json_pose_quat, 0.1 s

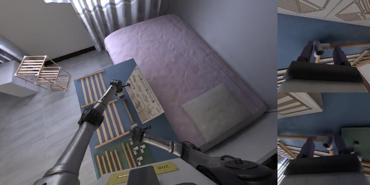R 227 16 39, 28 8 -96, -92 -25 -30, 60. L 522 96 40, -29 -8 -95, -92 -26 30, 60. Base. Camera 215 -10 875, 36 -6 -93, -17 -98 0
{"right": {"position": [0.227, 0.016, 0.039], "rotation": [0.121, -0.785, 0.601, -0.088], "gripper": 0.060}, "left": {"position": [0.522, 0.096, 0.040], "rotation": [0.123, 0.787, -0.598, -0.092], "gripper": 0.060}, "base": [0.000, 0.000, 0.000]}

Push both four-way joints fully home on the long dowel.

{"right": {"position": [0.236, 0.020, 0.038], "rotation": [0.122, -0.785, 0.601, -0.088]}, "left": {"position": [0.513, 0.095, 0.039], "rotation": [0.124, 0.787, -0.598, -0.093]}}
